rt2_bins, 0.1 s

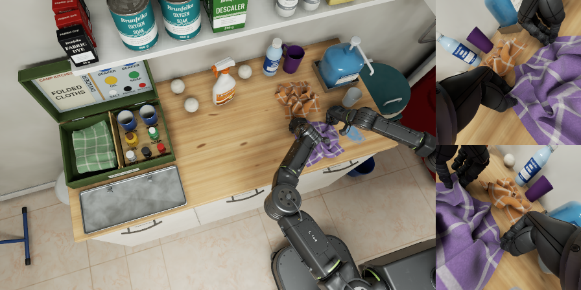R 665 -97 917, 1 0 -100, 97 25 1, 0, tips 13 30 104, 18 38 104, 4 38 105, -10 39 102, -23 40 92. L 660 46 918, 0 0 -100, -94 35 0, 0, tips 13 -27 104, 19 -39 104, 4 -39 106, -11 -38 102, -23 -40 92. Base. Camera 270 540 2077, 35 -12 -93, -30 -95 1

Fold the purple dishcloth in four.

0 127 128 134 128 128 128 255 128 129 128 128 128 128 128 127 127 128 128 128 128 128 128 126 129 133 128 128 128 255 128 127 127 128 129 127 128 128 128 128 128 128 128 128 128 128 128 128
